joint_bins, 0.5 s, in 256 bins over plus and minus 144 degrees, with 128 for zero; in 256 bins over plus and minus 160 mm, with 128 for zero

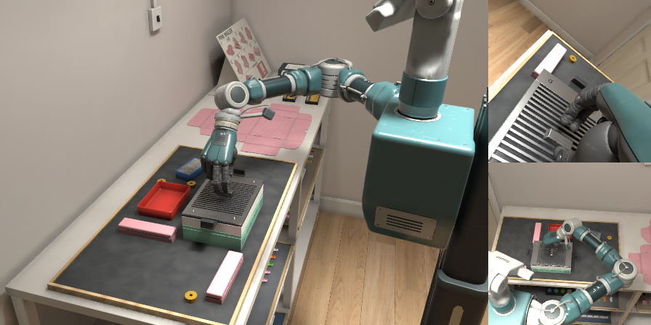R joints 85 48 -88 104 114 -64 -49, 468 -55 129, -1 0 -100, -14 99 0, 27, tips 15 26 124, 24 68 125, 6 67 125, -10 40 66, -22 39 59. Torso joints 648. Base. Camera 20 855 743, 35 -81 -48, -91 -41 2

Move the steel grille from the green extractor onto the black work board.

126 128 128 128 127 129 127 48 128 130 128 128 126 128 128 126 128 127 128 127 129 128 128 128 128 128 128
